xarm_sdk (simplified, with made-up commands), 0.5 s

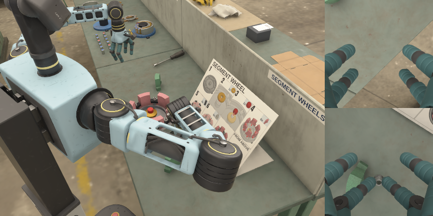R 356 -254 126, 26 2 -97, 10 -100 0, 52, tips 19 -34 131, 19 34 131, -19 11 131, -19 -11 131. L 514 277 248, 0 0 -100, -98 -19 0, 58, tips 19 37 131, 19 -37 131, -19 -37 131, -19 37 131. Base. Camera -199 -697 919, 53 55 -65, 68 -73 -7
right.set_servo_cartesian([355.8, -254.4, 125.6, 179.9, -15.1, 5.6])
right.set_gripper_position(396)
right.move_thumb(18.6, -34.2, 131.0)
right.move_index(18.6, 34.1, 130.8)
right.move_middle(-18.6, 11.1, 130.8)
right.move_ring(-18.6, -11.4, 130.8)
left.set_servo_cartesian([514.3, 277.4, 247.6, -179.8, 0.1, -79.0])
left.set_gripper_position(442)
left.move_thumb(18.6, 37.0, 131.0)
left.move_index(18.6, -37.3, 131.1)
left.move_middle(-18.6, -36.9, 130.9)
left.move_ring(-18.6, 36.5, 130.9)
base.move(0.0, 0.0, 0.0)

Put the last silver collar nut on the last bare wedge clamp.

right.set_servo_cartesian([375.9, -112.8, 170.2, 180.1, -15.0, 30.1])
right.set_gripper_position(398)
right.move_thumb(18.6, -34.0, 131.0)
right.move_index(18.6, 34.4, 130.8)
right.move_middle(-18.6, 6.0, 128.8)
right.move_ring(-18.6, -6.4, 128.7)
left.set_servo_cartesian([514.5, 277.9, 247.1, -179.8, 0.0, -79.0])
left.set_gripper_position(440)
left.move_thumb(18.6, 36.8, 131.0)
left.move_index(18.6, -37.1, 131.1)
left.move_middle(-18.6, -37.7, 130.9)
left.move_ring(-18.6, 36.8, 130.5)
base.move(0.1, -0.1, 0.0)
